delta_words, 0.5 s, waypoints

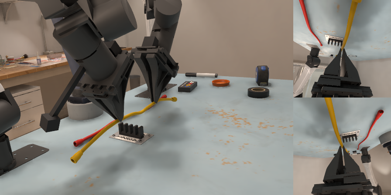R -69 182 505, 36 78 52, -83 1 56, 6. L 7 189 632, -31 78 -55, 85 -2 -52, 5. Camera 262, -2 28 96, 100 7 0

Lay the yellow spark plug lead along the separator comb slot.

R left 18 down 21 away 6 ccw 1 close 6 L left 16 down 17 away 5 cw 1 close 5
